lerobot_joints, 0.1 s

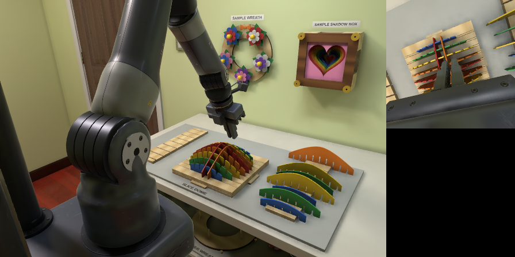R joints -9 37 101 -16 21 27, 540 59 142, 38 -4 -93, -7 -100 1, 6. Torso joints 575. Base. Camera -180 -404 518, 69 61 -38, 64 -76 -5
{"j1.pos": -9.5, "j2.pos": 37.3, "j3.pos": 100.5, "j4.pos": -15.6, "j5.pos": 21.3, "j6.pos": 26.6, "grip.pos": 6, "t1.pos": 574.8, "forward.pos": 0.0, "left.pos": 0.0, "turn_left.pos": 0.0}

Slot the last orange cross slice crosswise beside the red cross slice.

{"j1.pos": -7.5, "j2.pos": 38.7, "j3.pos": 96.4, "j4.pos": -19.0, "j5.pos": 25.3, "j6.pos": 35.5, "grip.pos": 12, "t1.pos": 574.7, "forward.pos": 0.0, "left.pos": 0.2, "turn_left.pos": 0.0}
